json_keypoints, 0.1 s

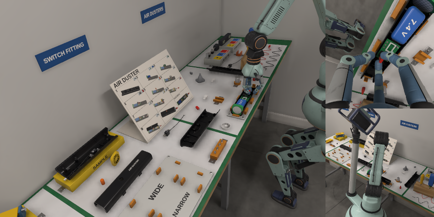R 223 273 870, 1 1 -100, 97 23 1, 14, tips 0 -21 147, 12 3 148, -12 3 148. Base. Camera -275 1242 1498, 65 -52 -55, -68 -72 -12
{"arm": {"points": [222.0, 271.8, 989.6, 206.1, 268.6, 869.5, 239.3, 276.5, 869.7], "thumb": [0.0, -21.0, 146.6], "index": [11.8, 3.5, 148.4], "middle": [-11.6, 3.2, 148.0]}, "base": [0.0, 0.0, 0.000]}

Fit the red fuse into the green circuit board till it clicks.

{"arm": {"points": [229.8, 273.9, 987.4, 213.6, 270.1, 868.2, 233.2, 274.8, 867.1], "thumb": [0.0, -21.1, 146.6], "index": [1.2, 2.4, 144.3], "middle": [-1.5, 2.3, 144.0]}, "base": [0.0, 0.1, 0.000]}
